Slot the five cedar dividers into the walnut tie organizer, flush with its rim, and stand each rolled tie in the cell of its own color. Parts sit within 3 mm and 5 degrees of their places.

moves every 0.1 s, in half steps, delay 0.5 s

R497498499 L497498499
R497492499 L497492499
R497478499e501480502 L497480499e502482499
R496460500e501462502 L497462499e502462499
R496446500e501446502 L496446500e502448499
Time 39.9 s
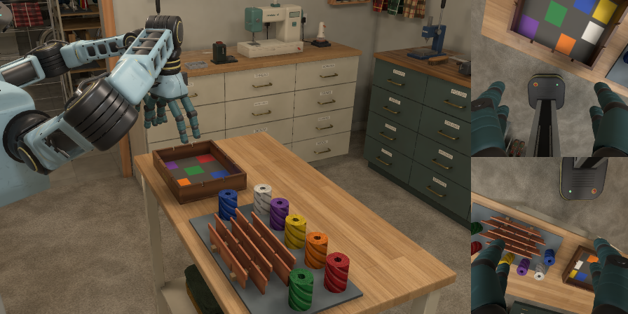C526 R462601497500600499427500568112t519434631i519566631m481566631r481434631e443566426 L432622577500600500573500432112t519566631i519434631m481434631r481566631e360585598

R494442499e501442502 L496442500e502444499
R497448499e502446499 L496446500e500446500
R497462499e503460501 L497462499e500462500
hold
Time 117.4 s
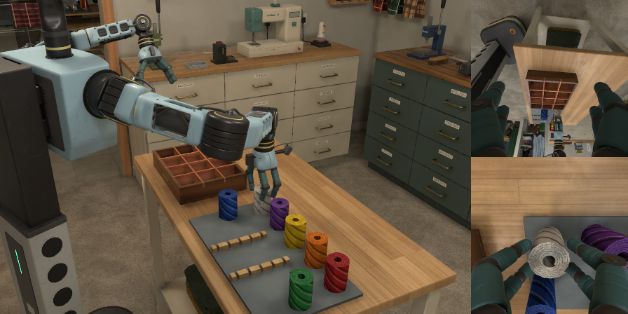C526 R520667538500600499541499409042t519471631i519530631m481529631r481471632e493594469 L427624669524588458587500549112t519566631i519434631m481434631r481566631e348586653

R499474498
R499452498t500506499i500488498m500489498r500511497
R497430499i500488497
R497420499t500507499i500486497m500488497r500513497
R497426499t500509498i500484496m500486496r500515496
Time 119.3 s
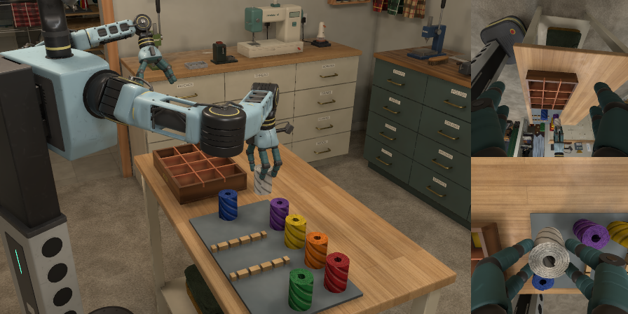C526 R519649538500600500541499409039t519473631i519528631m481527631r481473631e492590467 L427624669524588458587500549112t519566631i519434631m481434631r481566631e348586653

R378500595501502502500
R383504592
R392510584
R417520564
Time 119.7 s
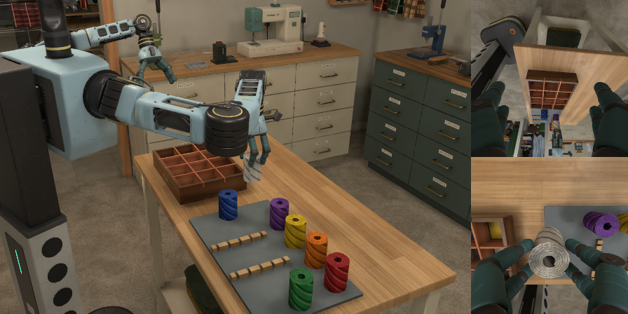C526 R505642550501600499541499409039t519473631i519528631m481527631r481473631e496592475 L427624669524588458587500549112t519566631i519434631m481434631r481566631e348586653

R444528542
R471524521
hold
Rt499506499i501489498m501490498r501511498
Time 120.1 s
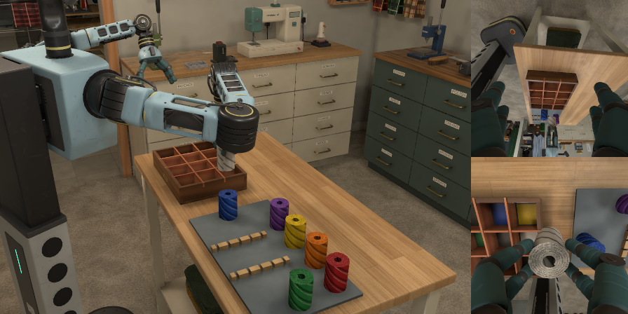C526 R488643564501600499540499408039t519473631i519528631m481527631r481473631e501598492 L427624669524588458587500549112t519566631i519434631m481434631r481566631e348586653

Ri501489498m501490498
Ri501489498m501490498
Rt500508498i501487497m501488497r501513496
Rt500507498i501488497m501489497r501512497
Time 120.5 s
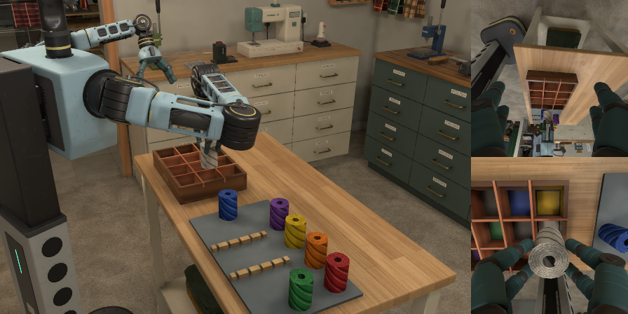C526 R479647572500600499540499408039t519473631i519528631m481527631r481473631e501601500 L427624669524588458587500549112t519566631i519434631m481434631r481566631e348586653

Ri501488497m501489497r501511497
Ri501487497m501488497r501512497
Rt500508498i501485496m501487496r501514496
R501500497t500510498i501484496m501485496r501516496
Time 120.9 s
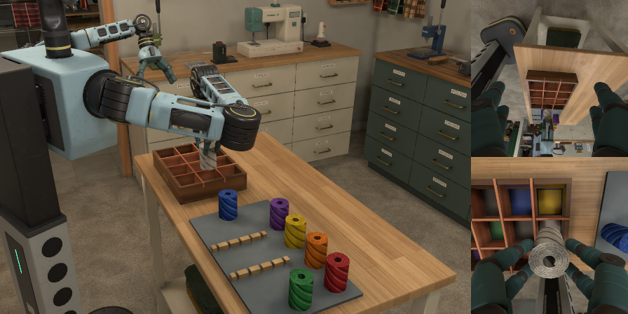C526 R479647572500600500540500408040t518472631i519528631m481527631r481473631e501601500 L427624669524588458587500549112t519566631i519434631m481434631r481566631e348586653

Ri501483496m501484496
Ri501483496m501484496
R500498496i501483496m501484496
Ri501483496m501485496
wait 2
R499520498
R498542501
